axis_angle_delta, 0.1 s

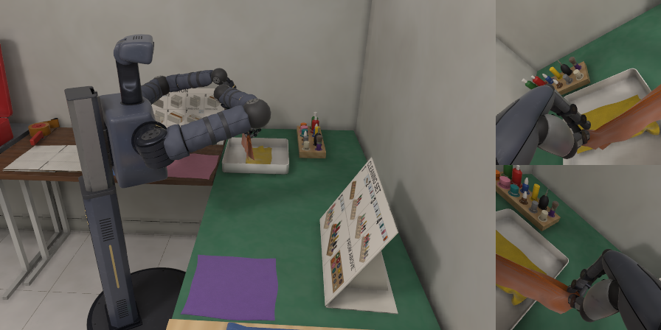R 510 20 206, 6 9 -99, 95 -30 3, 0, tips 15 35 123, 23 46 124, 5 51 122, -10 43 56, -22 42 51. L 575 208 206, -1 -11 -99, -95 30 -2, 0, tips 16 -32 123, 24 -44 124, 6 -42 123, -10 -43 56, -22 -42 51. Base. Camera -164 -1378 842, 38 81 -45, 90 -43 -1

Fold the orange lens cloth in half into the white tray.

right position: 1.0 3.1 -0.1; rotation: -0.01 0.01 -1.00 4.8; thumb: 0.3 2.4 -1.0; index: -0.4 -1.3 -0.6; middle: 0.0 -0.6 -0.3; ring: 0.0 0.0 0.0; little: 0.0 0.0 0.0
left position: 2.6 2.5 -0.2; rotation: 0.06 -0.09 -0.99 5.0; thumb: 0.2 -2.4 -0.9; index: -0.5 1.1 -0.5; middle: -0.1 0.8 -0.5; ring: 0.0 0.0 0.0; little: 0.1 0.0 0.0
base: 0.0 0.0 0.0
